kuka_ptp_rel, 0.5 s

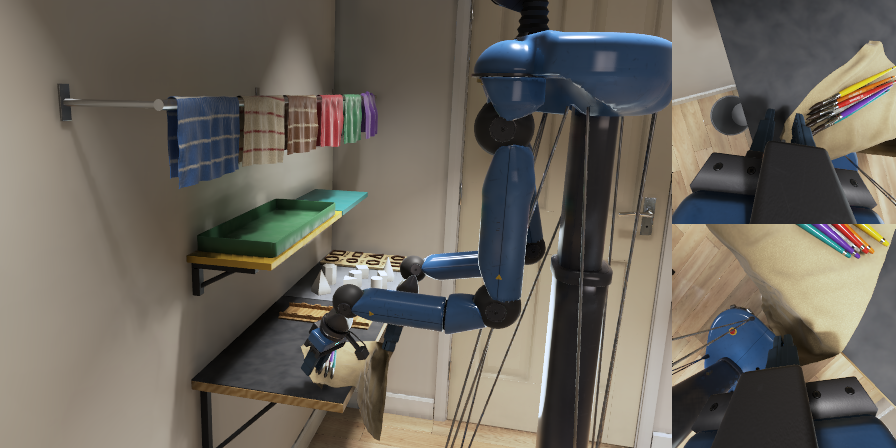R joints -17 -22 107 14 -67 -40, 335 -84 781, 23 31 -92, 81 -59 0, 2. L joints -3 -8 99 13 -64 -27, 484 152 813, 44 -22 -87, -45 -90 0, 27. Torso joints 738. Base. Camera 106 1441 1468, 24 -95 -22, -97 -25 2

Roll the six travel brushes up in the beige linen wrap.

R: PTP_REL {A1 0.03, A2 0.06, A3 -0.06, A4 0.02, A5 -0.03, A6 -0.03}
R: GRIP(0.8)
L: PTP_REL {A1 0.08, A2 0.30, A3 -0.43, A4 0.05, A5 0.09, A6 -0.11}
